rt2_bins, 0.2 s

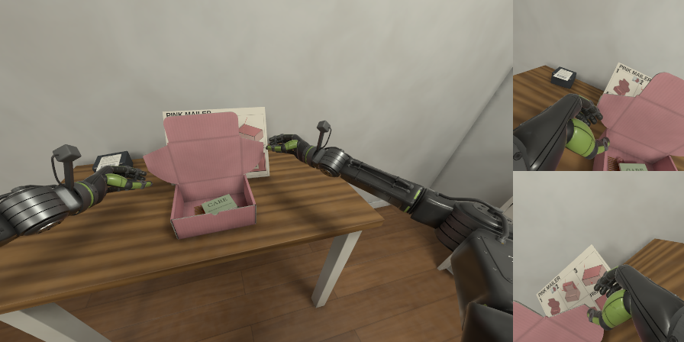R 673 -219 1027, 48 86 -17, 87 -49 0, 34, tips 15 22 125, 21 72 126, 4 72 125, -12 72 122, -27 74 109. L 591 180 1008, 42 -75 -51, -88 -48 -1, 34, tips 15 -23 125, 21 -71 125, 3 -71 125, -13 -72 122, -28 -74 109. Base. Camera 108 -21 1333, 79 -20 -58, -25 -97 0

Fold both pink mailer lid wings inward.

0 130 128 128 129 127 127 164 128 128 128 128 128 128 128 128 128 128 128 128 128 128 128 157 141 132 103 115 130 166 128 128 128 128 128 128 129 128 128 128 128 128 128 128 128 128 128 128
